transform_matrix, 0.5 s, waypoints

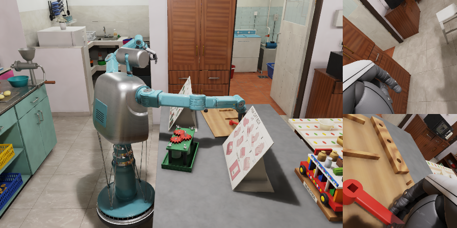R 630 -541 43, 0 0 -100, 100 9 0, 12, tips 15 31 124, 24 57 126, 9 59 125. L 492 335 314, 0 -1 -100, -100 0 0, 42, tips 15 -8 124, 15 -86 126, 6 -44 74. Base. Camera -732 -1565 854, 55 73 -41, 80 -60 -1
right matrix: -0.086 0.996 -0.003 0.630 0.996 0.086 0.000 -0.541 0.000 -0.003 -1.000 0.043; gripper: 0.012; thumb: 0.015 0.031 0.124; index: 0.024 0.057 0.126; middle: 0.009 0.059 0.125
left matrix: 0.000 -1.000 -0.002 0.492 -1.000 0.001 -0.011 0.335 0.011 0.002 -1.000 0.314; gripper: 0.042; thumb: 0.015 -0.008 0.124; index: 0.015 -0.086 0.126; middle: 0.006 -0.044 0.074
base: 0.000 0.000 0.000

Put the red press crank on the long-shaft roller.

right matrix: -0.086 0.996 -0.001 0.630 0.996 0.086 0.000 -0.541 0.000 -0.001 -1.000 0.076; gripper: 0.000; thumb: 0.019 0.066 0.109; index: 0.020 0.039 0.118; middle: 0.005 0.042 0.117
left matrix: -0.001 -1.000 -0.002 0.491 -1.000 0.001 -0.011 0.335 0.011 0.002 -1.000 0.314; gripper: 0.041; index: 0.015 -0.086 0.125
